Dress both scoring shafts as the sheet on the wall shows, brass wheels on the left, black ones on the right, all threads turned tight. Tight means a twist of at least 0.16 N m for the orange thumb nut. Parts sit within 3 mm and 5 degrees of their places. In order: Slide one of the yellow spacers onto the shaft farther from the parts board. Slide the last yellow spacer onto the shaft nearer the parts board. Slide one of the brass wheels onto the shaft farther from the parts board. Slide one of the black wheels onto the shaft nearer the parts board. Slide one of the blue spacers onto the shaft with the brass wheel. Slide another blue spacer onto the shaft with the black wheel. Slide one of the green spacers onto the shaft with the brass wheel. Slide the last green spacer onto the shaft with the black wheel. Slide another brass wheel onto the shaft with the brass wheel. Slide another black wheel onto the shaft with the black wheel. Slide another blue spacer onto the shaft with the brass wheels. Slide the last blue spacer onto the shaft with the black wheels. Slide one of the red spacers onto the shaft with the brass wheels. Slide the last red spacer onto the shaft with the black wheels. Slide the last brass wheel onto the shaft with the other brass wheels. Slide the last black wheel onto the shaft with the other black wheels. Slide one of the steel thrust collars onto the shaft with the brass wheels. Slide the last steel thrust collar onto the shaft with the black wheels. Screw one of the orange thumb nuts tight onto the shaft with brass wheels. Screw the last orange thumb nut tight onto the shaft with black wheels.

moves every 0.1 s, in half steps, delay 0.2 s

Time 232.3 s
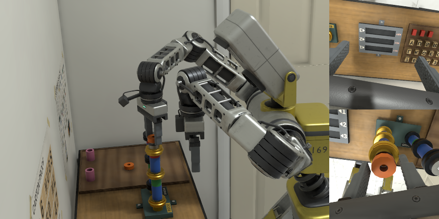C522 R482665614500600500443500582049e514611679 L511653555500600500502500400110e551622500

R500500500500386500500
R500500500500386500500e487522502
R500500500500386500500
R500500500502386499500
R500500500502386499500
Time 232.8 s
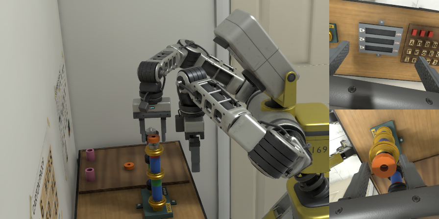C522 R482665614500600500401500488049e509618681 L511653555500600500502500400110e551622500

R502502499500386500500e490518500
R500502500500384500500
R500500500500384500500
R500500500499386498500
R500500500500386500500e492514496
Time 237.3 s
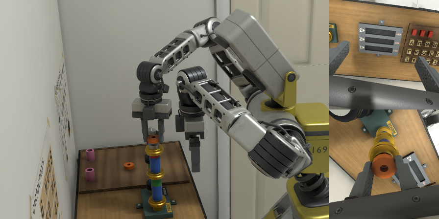C522 R482666614500600500597500477036e529596667 L511653555500600500502500400110e551622500

hold
hold
hold
R500500500500484500500
R500500500500456500500
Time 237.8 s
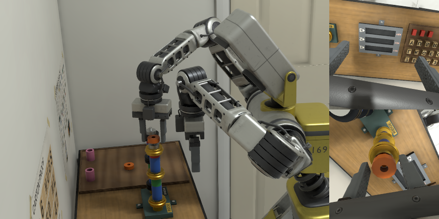C522 R482666614500600500597500477049e529596667 L511653555500600500502500400110e551622500

R500500500500426500500
R500500500500400500500
R500500500500386500500e474522522
R500500500500382500500
R500500500500382500500
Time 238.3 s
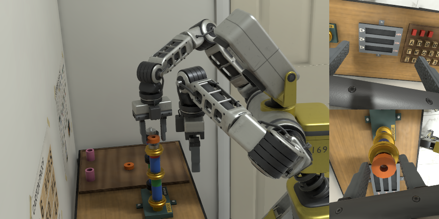C522 R482666614500600500592500539049e525599671 L511653555500600500502500400110e551622500

R500500500500382500500
R500500500500382500500
R500500500500382500500e480524513
R500502500500382500500
R500500500500382500500
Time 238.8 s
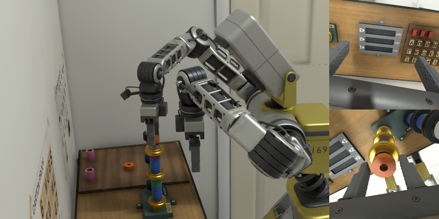C522 R482666614500600500506500600049e517606677 L511653555500600500502500400110e551622500

R500500500500382500500
R500500500500382500500e483524508
R500502500500382500500
R500500500500382500500
R500500500500382500500
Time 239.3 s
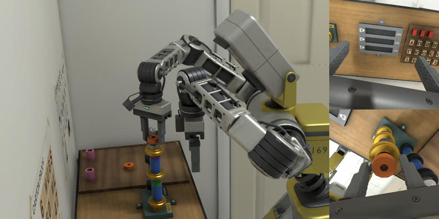C522 R482666614500600500413500549049e512613679 L511653555500600500502500400110e551622500

R500500500500382500500e487520502
R500500500502382499500
R500500500500380500500
R500502500499380498500
R500502500500382500500e490520500
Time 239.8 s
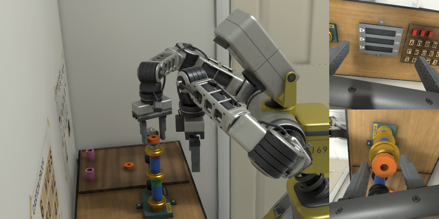C522 R482666614500600500417500444049e508620681 L511653555500600500502500400110e551622500

R499500498500382500500
R502498499500382500500
R500500500500382500500
R500502500500382500500
R500502500500398500500e495510496
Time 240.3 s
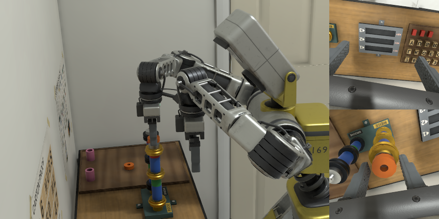C522 R482666614500600500514500401049e505626681 L511653555500600500502500400110e551622500

R500500500500430500500
R500498500501460502476
hold
hold
hold
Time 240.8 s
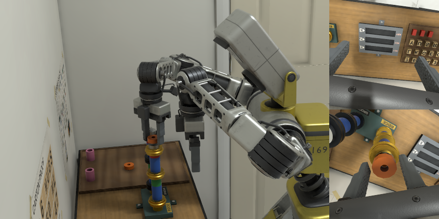C522 R482666614500600500574500433049e503629680 L511653555500600500502500400110e551622500

hold
hold
hold
hold
R500500500500516500500
R500500500500544500500
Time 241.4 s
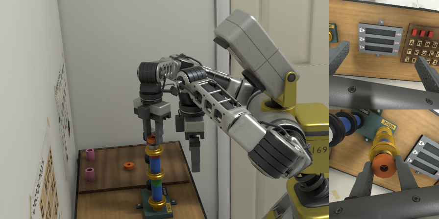C522 R482666614500600500574500433036e503629680 L511653555500600500502500400110e551622500

R500500500500574500500
R500500500500600500500
R500500500500614500500
R500500500500618500500e511478504
R500500500500620500500
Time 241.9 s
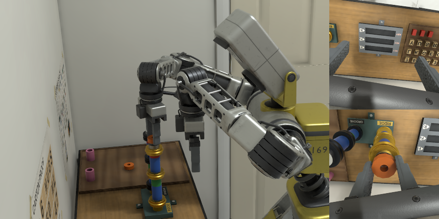C522 R482666614500600500531500405036e504628680 L511653555500600500502500400110e551622500

R500500500500620500500
R500500500500618500500
R500500500500618500500e514474502
R500500500500620500500
R500500500501620502500
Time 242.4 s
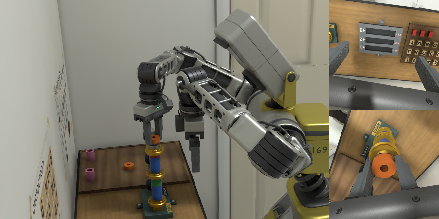C522 R482666614500600500428501430036e507622681 L511653555500600500502500400110e551622500

R500500500501618502500
R500500500500618500500e518472497
R500500500500620500500
R500500500501620502500
R500500500501618502500
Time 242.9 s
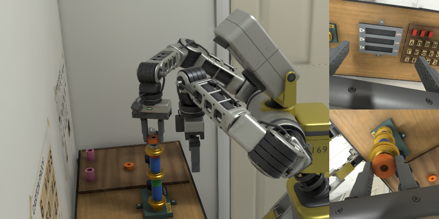C522 R482666614501600500406500534036e511615680 L511653555500600500502500400110e551622500

R501500502500618500500e522472489
R501500502500618500500
R500500500503618500500
R500500500502620499500
R500500500500620500500e526470481
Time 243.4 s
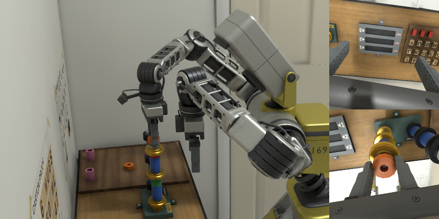C522 R482666614500600500490500599036e516608678 L511653555500600500502500400110e551622500

R500500500501618502500
R500500500500618500500
R500500500500618500500
R500500500502620499500
R500500500502602499500
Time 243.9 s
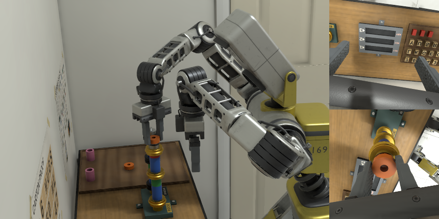C522 R482666614500600500585500553036e523601673 L511653555500600500502500400110e551622500

R500500500500570500500
R500500500500540500500
hold
hold
hold
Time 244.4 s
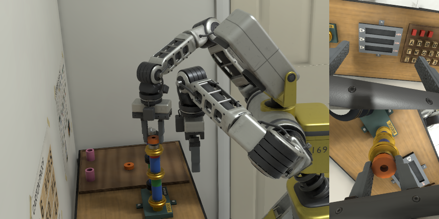C522 R482666614500600500597500477036e528597668 L511653555500600500502500400110e551622500

R500500500500500500513
hold
hold
hold
R500500500502484499500
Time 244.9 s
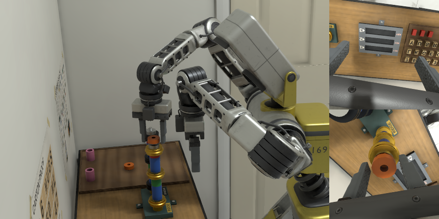C522 R482666614500600500597500475049e528596668 L511653555500600500502500400110e551622500

R500500500502458499500e494504505
R500500500500430500500
R500500500500406500500
R500500500500392500500
R500500500500390500500
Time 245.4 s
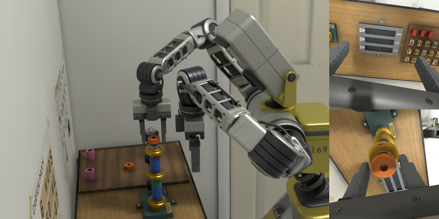C522 R482666614500600500599500514049e526598669 L511653555500600500502500400110e551622500

R500500500500390500500
R500500500500388500500
R500500500500388500500e479524516
R500500500499388498500
R500500500500388500500
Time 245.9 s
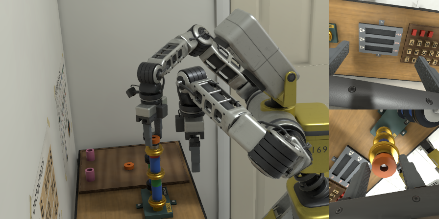C522 R482666614500600500537500593049e519604676 L511653555500600500502500400110e551622500

R500500500500390500500
R500500500500390500500e484522509
R500500500500388500500
R500500500500388500500
R500502500500388500500
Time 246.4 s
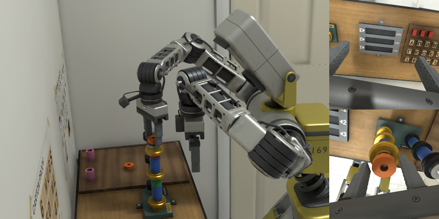C522 R482666614500600500438500579049e513611679 L511653555500600500502500400110e551622500

R498502501500388500500e486520505
R500500500500388500500
R502500499500390500500
R500502500502390499500
R500500500502388499500
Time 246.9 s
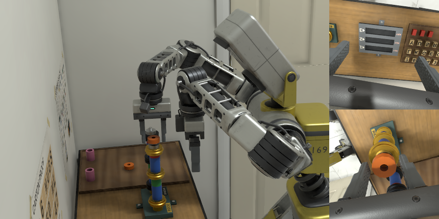C522 R482666614500600500401500485049e509618681 L511653555500600500502500400110e551622500

R500500500500388500500
R500500500500388500500e491518502
R500500500500388500500
R500500500500388500500
R500500500502388499500
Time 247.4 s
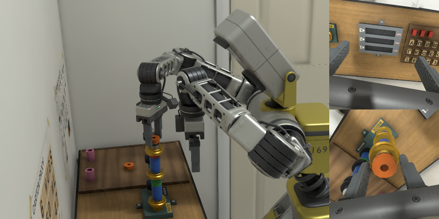C522 R482666614500600500464500407049e506624681 L511653555500600500502500400110e551622500

R500500500502388499500e495514496
R500500500500388500500
R500500500500406500500
R500500500500434500500
R500500500500462500476
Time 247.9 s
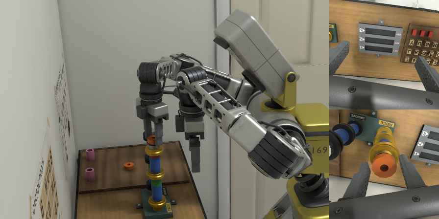C522 R482666614500600500562500422049e504629680 L511653555500600500502500400110e551622500

hold
hold
hold
R500500500500516500500
R500502500500542500500
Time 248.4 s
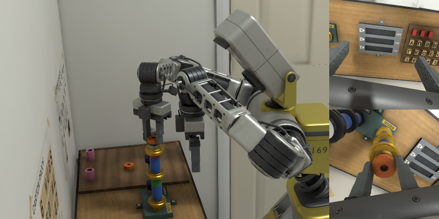C522 R482666614500600500579500439037e503631680 L511653555500600500502500400110e551622500

R500502500500570500500
R500502500500592500500e507482502
R500502500500606500500
R500502500500610500500
R500502500500610500500
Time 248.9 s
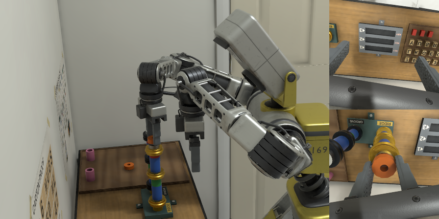C522 R482666614500600500532500405037e504628680 L511653555500600500502500400110e551622500

R500502500500610500500e511478502
R500502500500612500500
R500502500500612500500
R500502500500610500500
R500502500500610500500
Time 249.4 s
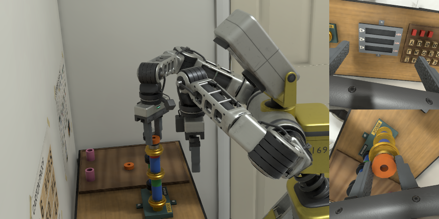C522 R482666614500600500434500425037e506623681 L511653555500600500502500400110e551622500

R500502500500610500500e514474499
R501502502500610500500
R501502502500612500500
R501502502500612500500
R501502502500610500500
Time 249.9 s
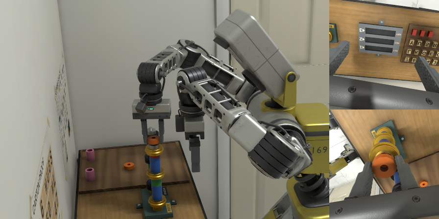C522 R482666614500600500402500519037e509617680 L511653555500600500502500400110e551622500

R501502502502610499500e518472491
R501502502502610499500
R501502502500610500500
R501500502502610499500
R501500502502610499500
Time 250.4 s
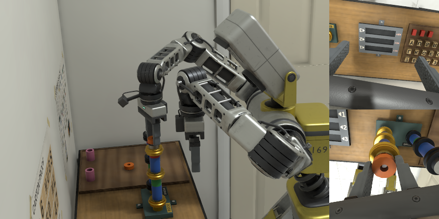C522 R482666614500600500467500594037e514611679 L511653555500600500502500400110e551622500

R501500502500610500500e525472484
R501500502500612500500
R500500500502612499500
R500500500502610499500
R500500500501610502500
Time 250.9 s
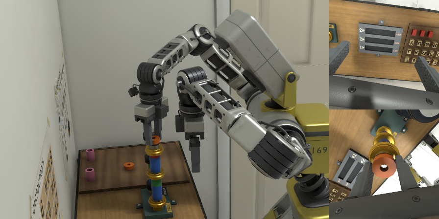C522 R482666614500600500565500576037e520604675 L511653555500600500502500400110e551622500

R500500500503610500500
R500500500502594499500
R500500500500566500500
R500500500500540500500
hold
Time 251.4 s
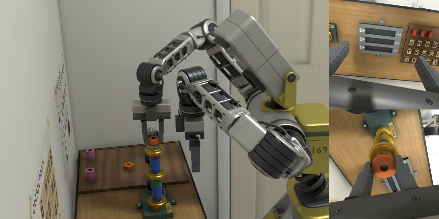C522 R482666614500600501600500494036e526598670 L511653555500600500502500400110e551622500

hold
hold
R500500500500504500511
hold
hold
hold
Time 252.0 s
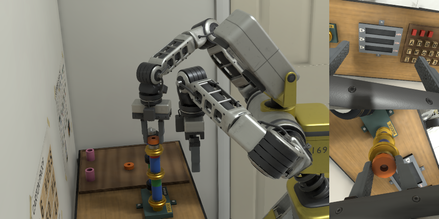C522 R482666614500600500598500482047e527598668 L511653555500600500502500400110e551622500

hold
hold
R500486500
R500472503500498500500
R496468518500486500500
R490474540503474500503e505494526
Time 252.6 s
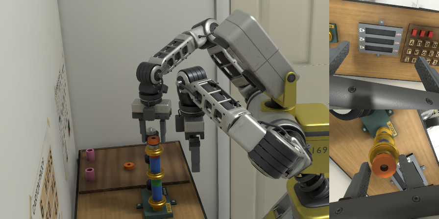C522 R482665614500600500598500481047e527597668 L511653555500600500502500400110e551622500

R483484568506456501500e492504553
R479494588507442500500e482518576
R474500599507434500500
R474498602508432501500
R475496601510432503500
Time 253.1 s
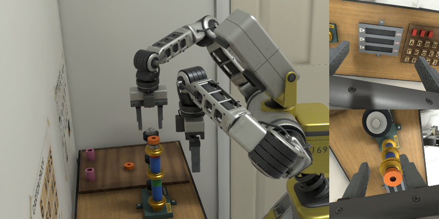C522 R479660627499600504599500513050e526598680 L511653555500600500502500400110e551622500

R474500599509432506500
R473510598508430507500
R472522593509430508500
R470544580511432514500
R467566567510434517500e505554574
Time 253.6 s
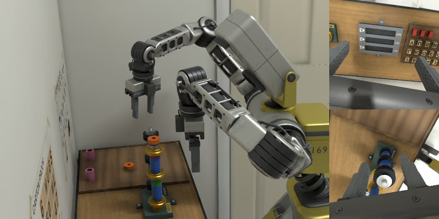C522 R472660655492599508571500570050e527604701 L511653555500600500502500400110e551622500

R468580554510438520500
R469586546507442522500
R473588540504442522500e511578569
R471588539501444522500
R470588540500444523500e525584561
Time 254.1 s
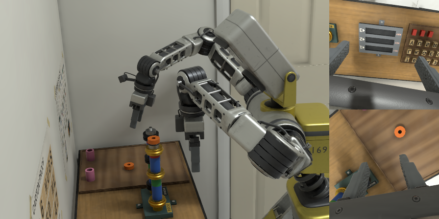C522 R463678672471595505518500598050e530618721 L511653555500600500502500400110e551622500

R470586540497444522500e532586556
R473584540494446522500e533576545
R476578538493450520500
R482560529494462515500
R486536518494476509500
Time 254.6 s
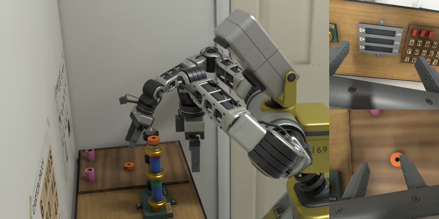C522 R455702683454587483466500594050e536641736 L511653555500600500502500400110e551622500

R493516508498488504500
hold
hold
hold
hold
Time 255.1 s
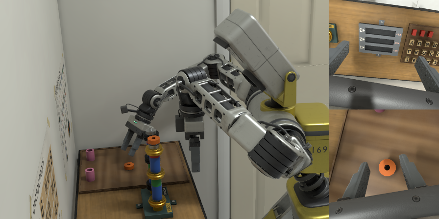C522 R452711688453583471447500585050e539647739 L511653555500600500502500400110e551622500

hold
R502502499
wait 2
R500500500
hold
R500508500
R500522500
R500542500
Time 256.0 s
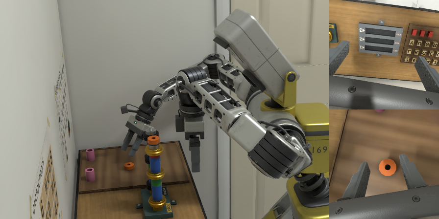C522 R453711687453583471447500585050e539647739 L511653555500600500502500400110e551622500

R497560500
R498558501e486528495
R500540500e493520498
R500520500
hold
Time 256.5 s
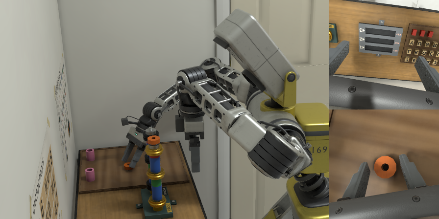C522 R452724687453583471447500585050e536651738 L511653555500600500502500400110e551622500

hold
R501500502500500500476
hold
hold
hold
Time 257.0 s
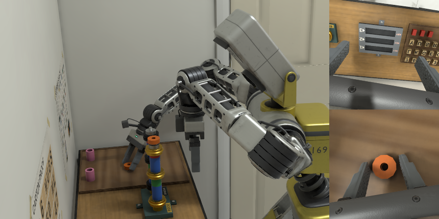C522 R452726687453583471447500585037e536652738 L511653555500600500502500400110e551622500

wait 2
R499482498
R499460498
R500428497
R506404491500496500500
R514398472500488500500
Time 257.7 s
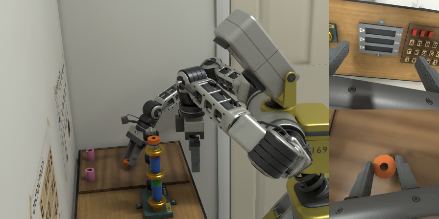C522 R452720687453583471447500585037e537651738 L511653555500600500502500400110e551622500

R524404452500478500500
R531410442500474500500e502470496
R533412438499472498500
R534412435499472498500
R534412435500472500500
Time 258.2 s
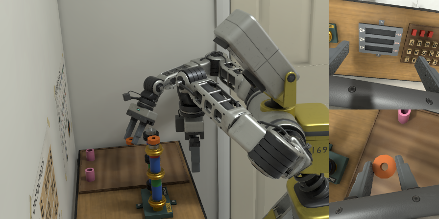C522 R458693677458583464434500575037e540645739 L511653555500600500502500400110e551622500

R534412435500472500500
R534412435500472500500
R532412436500472500500e478458474
R534418432499472498500e477456470
R540442423499474498500
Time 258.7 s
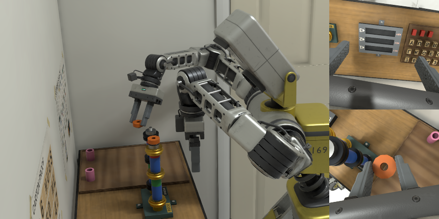C522 R468669659469583454417499555037e536636735 L511653555500600500502500400110e551622500

R543470418500480500500
R536490431498486501500
R524500455498492501500
R512504479
hold
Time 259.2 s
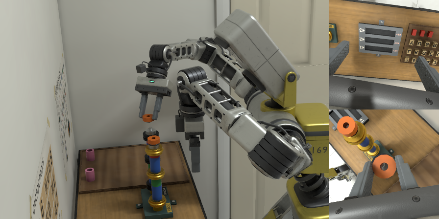C522 R478658640478583449408500539037e530627727 L511653555500600500502500400110e551622500

hold
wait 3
R498498501
hold
hold
hold
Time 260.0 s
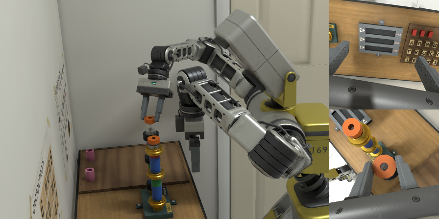C522 R478659638478583448408500538037e529627726 L511653555500600500502500400110e551622500

R500508500
R500516500
R500520500
R500516500
R501512502
R500508500
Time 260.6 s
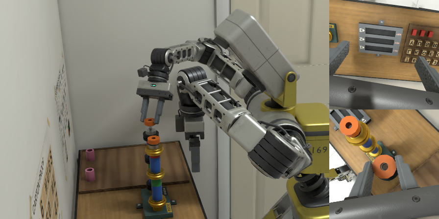C522 R478661638478583448408500538037e529628726 L511653555500600500502500400110e551622500

R500504500
R500502500
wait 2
R500502500500516500500
R498502501500536500500e513476498
R498502501500554500500
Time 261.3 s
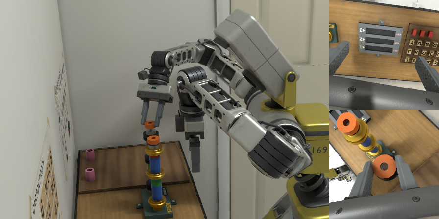C522 R478663638479583448408500538037e529629727 L511653555500600500502500400110e551622500

R497502502502564499500
R497502502502568499500
R497502502500568500500
R497502502500570500500e501442452
R498502504500570500500
